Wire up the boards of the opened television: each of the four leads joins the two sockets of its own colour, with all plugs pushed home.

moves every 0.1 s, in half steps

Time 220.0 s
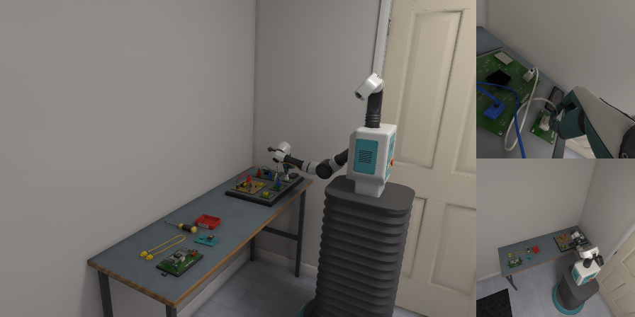C518 R580699784501600502553498585000t515539623i517554625m506545563r490543556l478542551e623665706

Rt501506498i500492497
hold
R503534493i501494498
Rt502508498i501493498
R503524493496500499500t502506498i501495498m500500501r500500501l501499501
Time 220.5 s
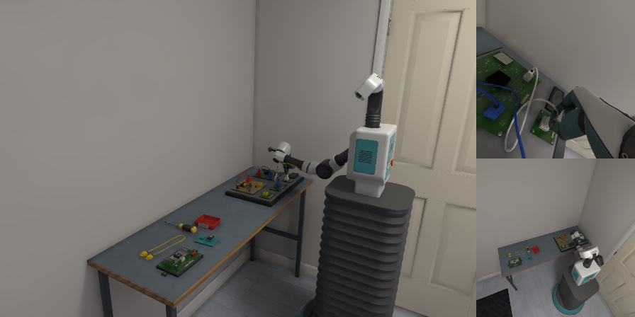C518 R580700784501600502553498585000t514538624i517553625m506545563r490543556l478542551e623665706

R502506498500500500500t502497500i500505500m500500502r500499502
R500496500t501488501i498515501m500499507r500499505l501497505
R500494498502500500500t501485501i498518501m500499506r500498508l501498507
R500490498t501485501i499515501
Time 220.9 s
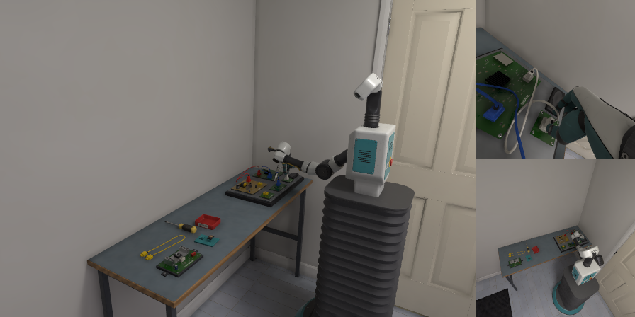C518 R580700784501600503553497585015t515526624i515568626m506544569r490541563l479539557e623666706

Rt500492500m500500502r500499504l500500504
R501492496t500498500i500502500m500500502r500500502
Rm500500502
R502484498m500500502r500500501
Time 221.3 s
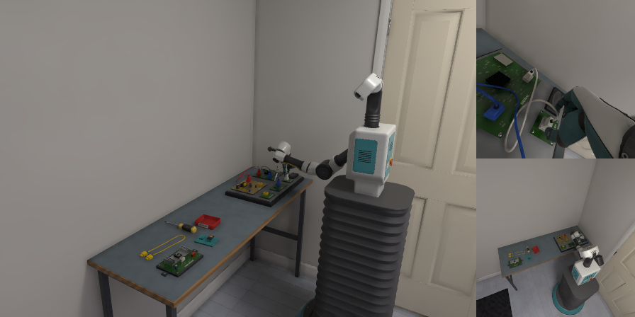C518 R580699784501600503553497585022t515521624i515572626m506544572r490541566l479539559e623666706

R500460498m500500502
R500440498m500500502
R501434496m500500502
R502448498
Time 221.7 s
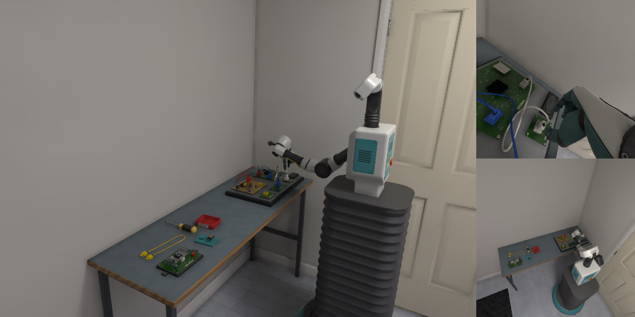C518 R580688784501600503553497585021t515521625i515572626m506543574r490541566l479539559e622664707

R502472498
hold
hold
hold
R485470497499494504500t500504499i500496499
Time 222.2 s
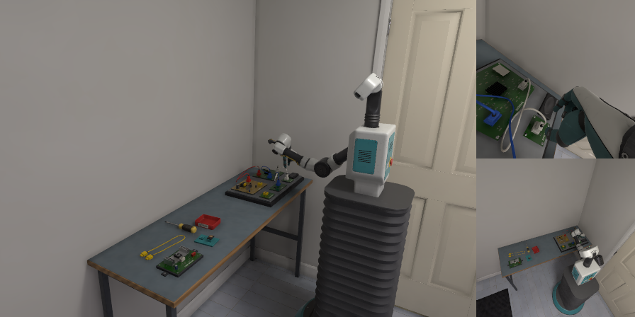C518 R580687784501600503553497585021t515521625i515572626m506543574r490541566l479539559e621663707

R469444499498488509500t501513497i501487497m500500498r500500498l500500498
R443432501499478515500t500505499i500494499m499500500r500499500l501500500
R424442499498470517500t501512497i502488497m500500498r500500498l500500498
R412450500499466521500t499495502i499506502m500500501r500500501l500500501
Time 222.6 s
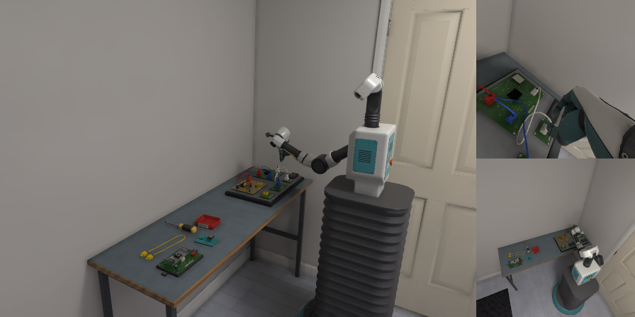C518 R569676784492600501540503591008t516530623i516563624m506543573r490540565l479539559e616657709

R410456500501468522500
R412460500501468524500
R414460501501468524500
R426466500503472522500
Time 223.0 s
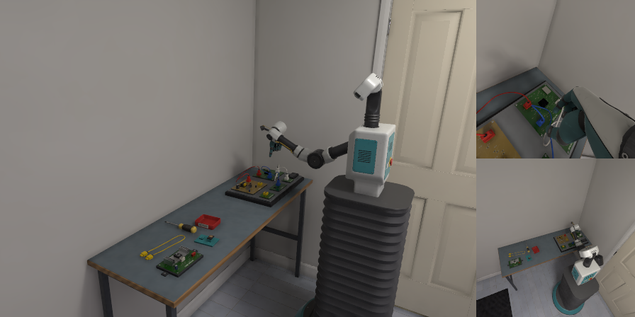C518 R550668785477597497518507598016t515525625i515569626m506543574r490540566l478539559e611650710

R438472500504476518500
R465484498502486510500
hold
R502496498500500502500
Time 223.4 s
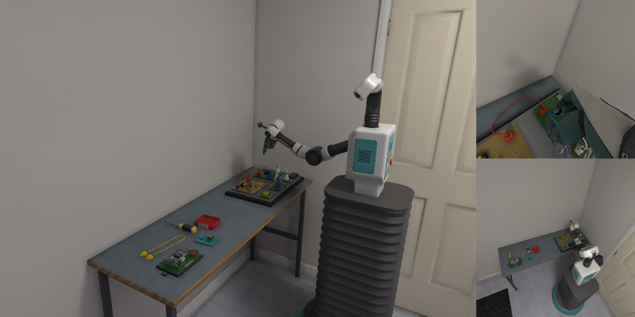C518 R541664785470595495506507600016t515525625i515569626m506543574r490540566l478539559e609647710

R503496497
hold
B501502502
B503507507
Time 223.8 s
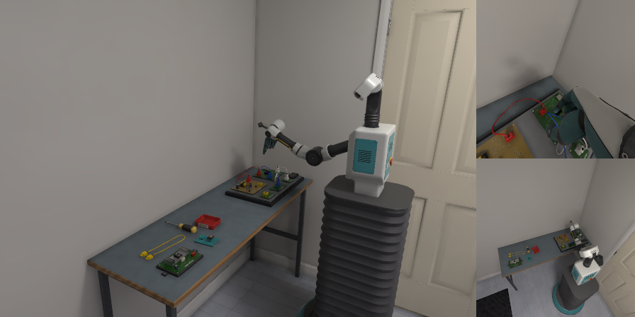C518 R542664785469595495506507600016t515525625i515569626m506543574r490540566l478539559e609648710

B507516514
B511525522
B515533530
R492496492 B518540536
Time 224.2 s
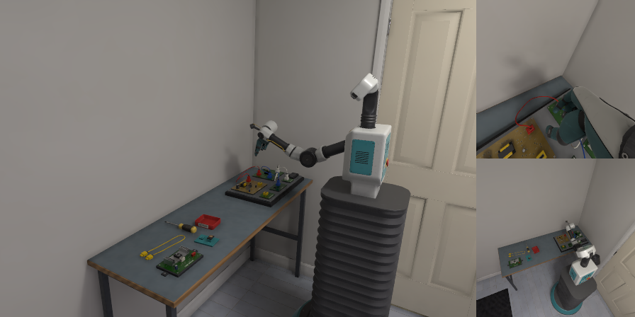C518 R524664773469595493500507600016t515525625i515569626m506543574r490540566l478539559e595647701

B521547542
B523554548
B525559553
B526562556
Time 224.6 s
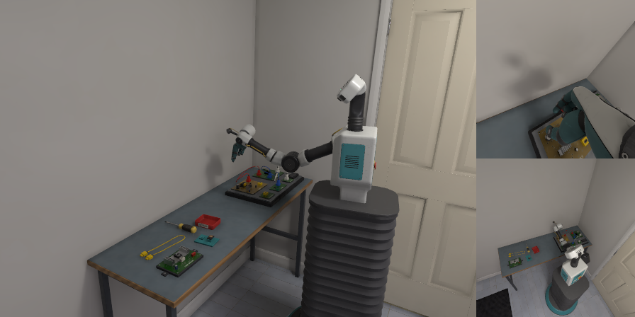C518 R487665741471595490487507599016t515525625i515569626m506543574r490540566l478539559e567647680

B527566559
B527567560
B528568561
B528567561
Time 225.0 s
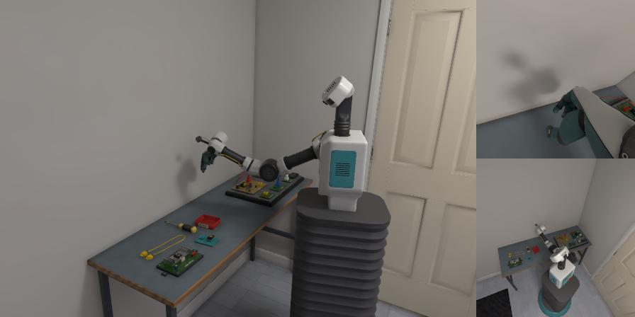C518 R446664693473595485470507595016t515525625i515569626m506543574r490540566l478539559e536648647

B527565558
B526563557
B524558552
B523553548
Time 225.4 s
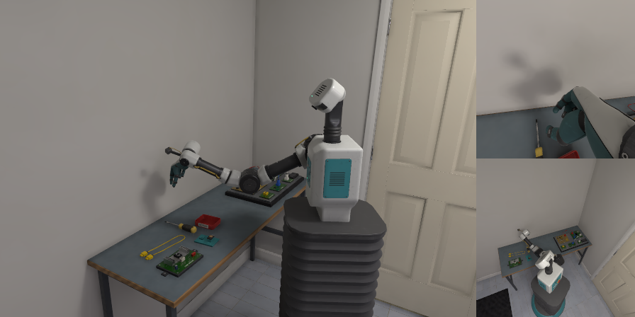C518 R416664642476595481455507589016t515525625i515569626m506543574r490540566l478539559e512648612

B520546542
B517540537
B514532530
B511524522
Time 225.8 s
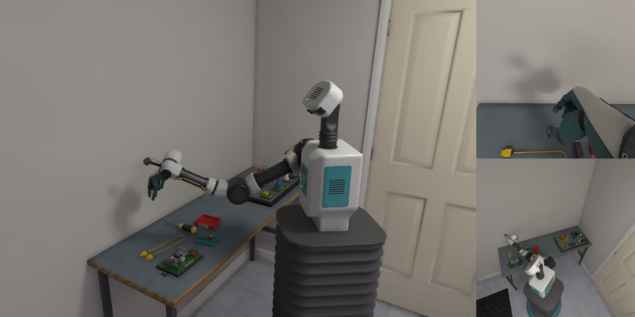C518 R402664609478595478447507584016t515525625i515569626m506543574r490540566l478539559e500648586

B507515514
B503507506
hold
hold
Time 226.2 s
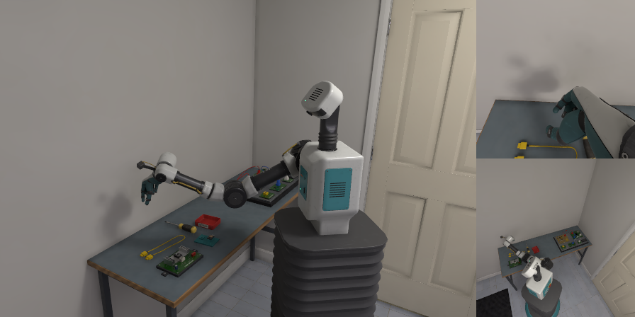C518 R398664597479595478444507582016t515525625i515569626m506543574r490540566l478539559e497648580

hold
hold
hold
hold
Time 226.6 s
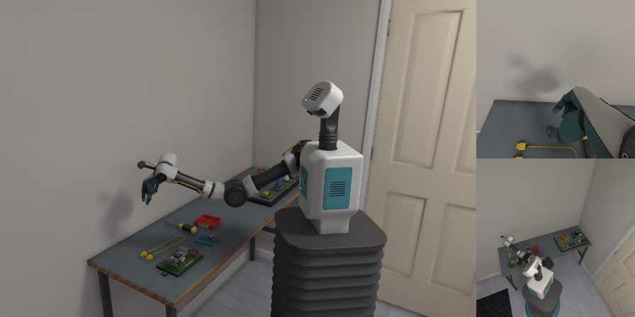C518 R398665598479595477444507582016t515525625i515569626m506543574r490540566l478539559e497647580

hold
hold
hold
hold
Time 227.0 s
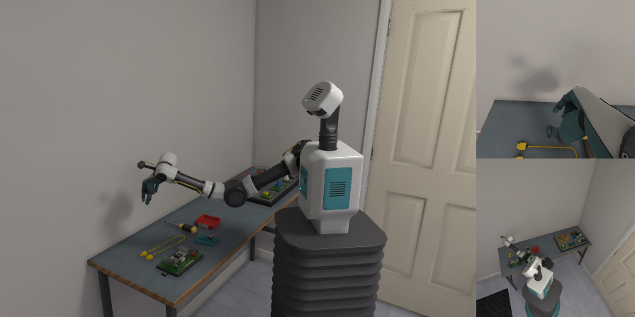C518 R398664598478595477444507582016t515525625i515569626m506543574r490540566l478539559e497647580

R511524483497494505500
R520554469492490510500
R529584456489484515500
R530592452486482522500
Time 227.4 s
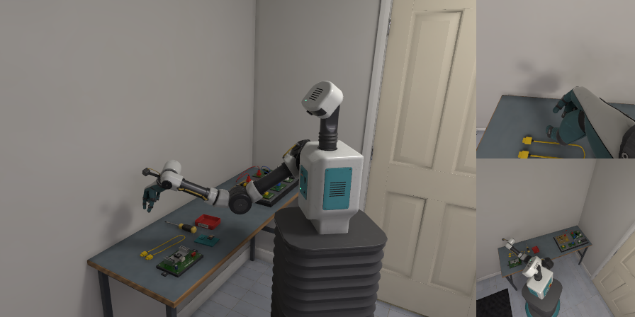C518 R400674593475592472438507578016t515525625i515569626m506543574r490540566l478539559e504657580

R534600451485480524500
R534600453483480526500
R535602455481482527500
R532598460481484527500
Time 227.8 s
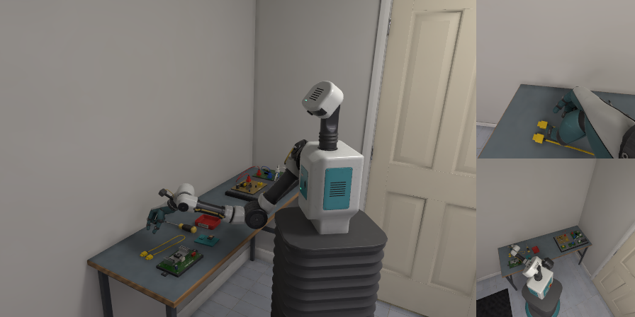C518 R406695583464583458427503568016t515525625i515569626m506543574r490540566l478539559e521674580

R524584472485488522500
R517566484489492517500
R508538492
R505514497498498502500
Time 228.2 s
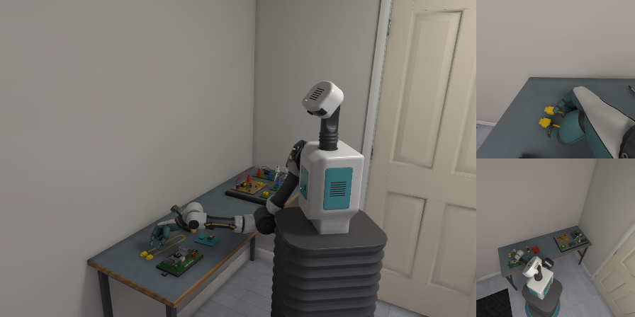C518 R410709579458575449423500563016t515525625i515569626m506543574r490540566l478539559e530679581

hold
R502496500500500500500
hold
R495504495
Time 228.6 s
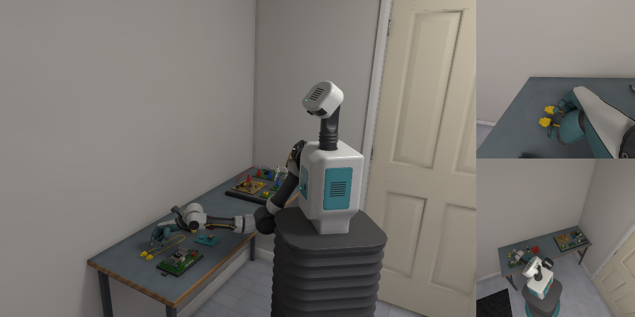C518 R410709579458574448423500563016t515525625i515569626m506543574r490540566l478539559e530679581

R485518489500498500500
R482530484
R485538487
R492536492
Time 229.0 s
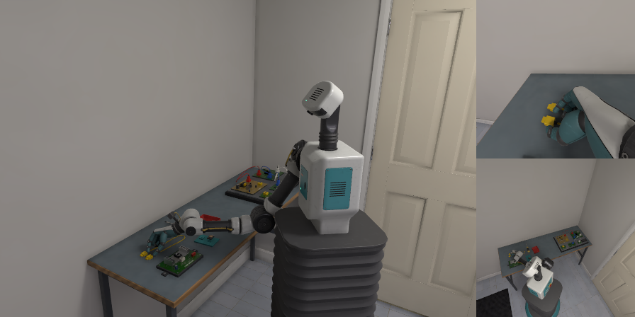C518 R406717576458574448422500562016t515525625i515569626m506543574r490540566l478539559e526677580

R497524497
R502512498
hold
hold
Rt500506500i500494500
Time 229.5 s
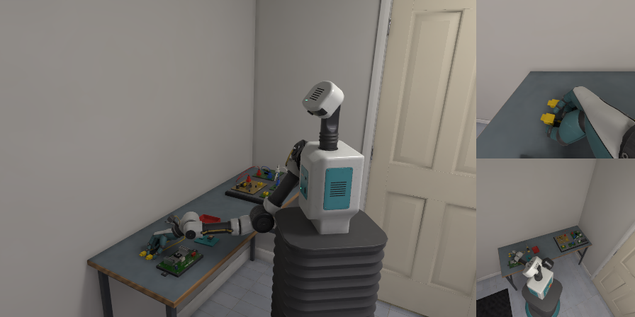C518 R406719576458574448422500562016t515525625i515569626m506543574r490540566l478539559e525677580

hold
Rt499507500i500493500
Rt500506499i501492499
R503500497t500506499i501492499
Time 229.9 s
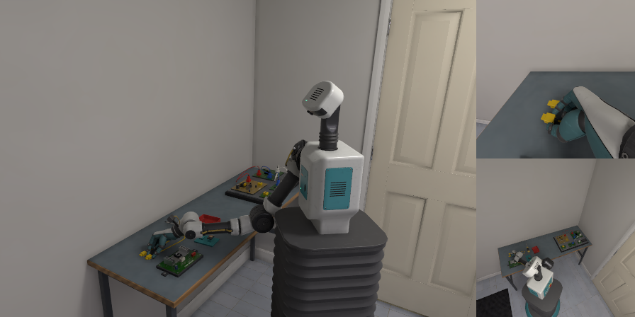C518 R406719576458574448422500563008t516531625i515563626m506543574r490540566l478539559e525677580

Rt500505499
Rt500512496i502487496m500500498r500500498l501500498
Rt501520493i503479492m500500497r500500497
Rt502523492i504477491m500500497l501500497
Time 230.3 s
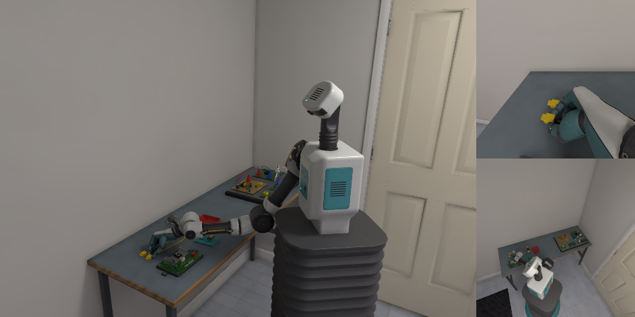C518 R406719576458574448422500563006t516532625i516562626m506544573r490540565l479539558e525677580

Ri504477491m500500497r500500497
Rm500500497r500500497l501500498
Rm500500497l500500498
Rm500500497r500500497l500500498
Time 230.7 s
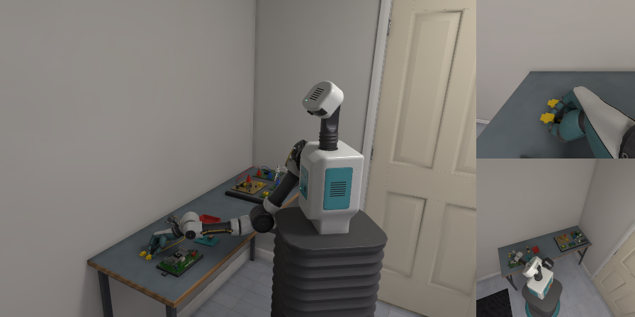C518 R406719576458574448422500563005t516533624i518561626m506544568r490540560l479539555e525677580

hold
R502486498502498500500t503530487i503468485m500500497r500501497l500501498
R500462498505494497500t504533485i504466483m500500497l500501498
R495438497511486495500t504530487i504469485m500500497r500501498
R489426496517478492500t503522492i503477491m500501497r500501498l500501498
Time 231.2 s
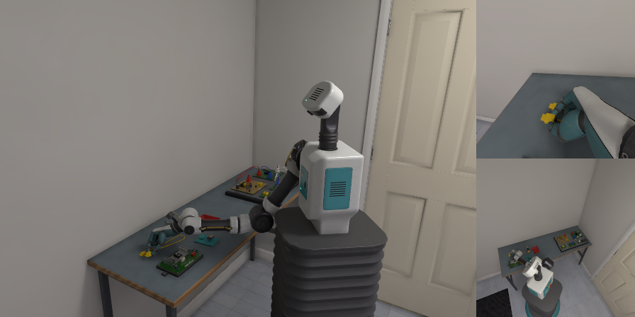C518 R405713576462577449419499559005t515533624i516561626m507544564r490541558l479540552e524676580

R488424494521470491500t503516495i503483494
R490424494523468491500m500501499r499501499l500501499
R493426495521468491500r499501499
R495426495519466492500r499502499l500501500
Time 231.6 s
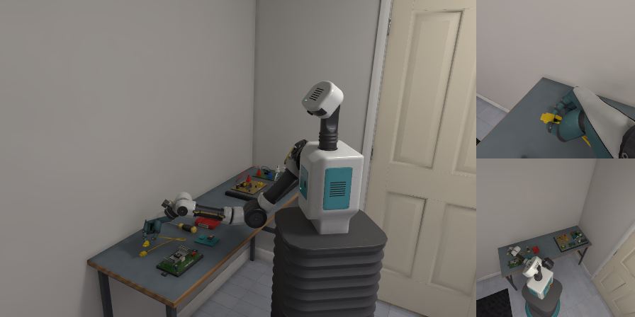C518 R404700575477586454409497541006t516532625i516561626m507545562r490542556l478541551e517671581

R495424495519466492500
R496424493519464494500
R497424495518464496500
R499426494518464496500
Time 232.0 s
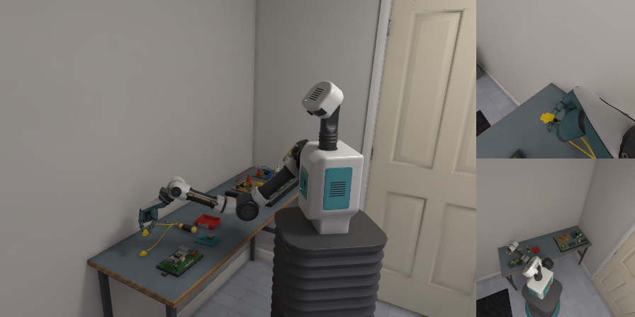C518 R403685575492592462401498517006t517532625i516561626m507545562r490543555l478542551e508663583

R501426494516464496500
R501426494516464496500
R501426494516464498500
R501426494515464501500
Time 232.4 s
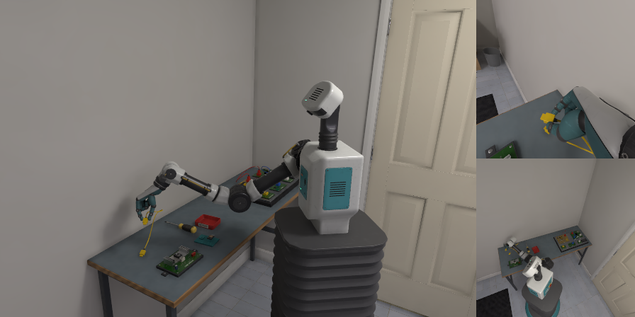C518 R403671574502596472400499491006t517532625i516561626m507545562r490543555l478542551e500653583

R503428493513464501500
R503426495513464501500
R503424495513464503500
R503426493513462505500
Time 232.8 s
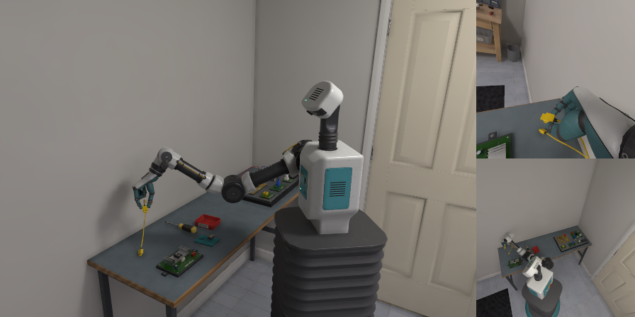C518 R403659574506598481405500469006t517532625i516561626m507545562r490543555l478542551e494643584

R503426493513462505500
R505426493512462506500
R505426495512464508500
R505426495510464508500
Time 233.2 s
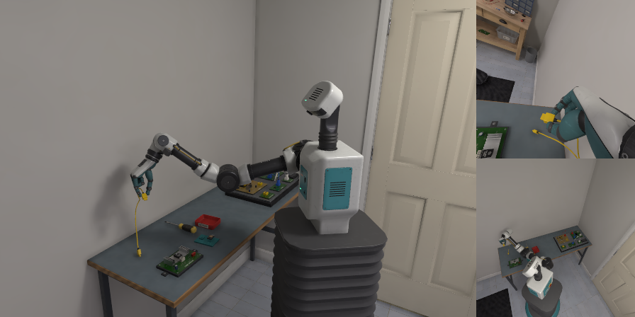C518 R403645573506599491416500445006t517532625i516561626m507545562r490543555l478542551e489630583

R505426493510464510500
R505426493510464510500
R506426492511464512500
R507424494509464512500
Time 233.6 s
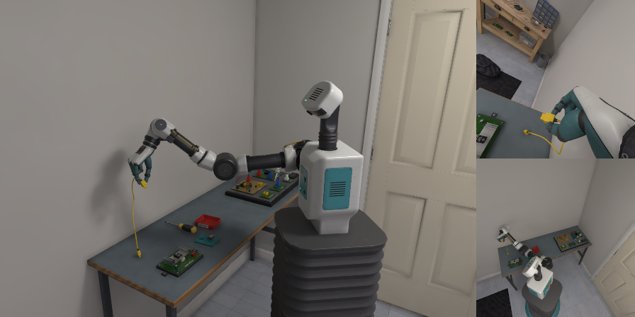C518 R403629573499600501435500424006t517532625i516561626m507545562r490543555l478542551e487617583

R507428494509464514500
R507428496509464514500
R509428494507464515500
R509426496508466517500
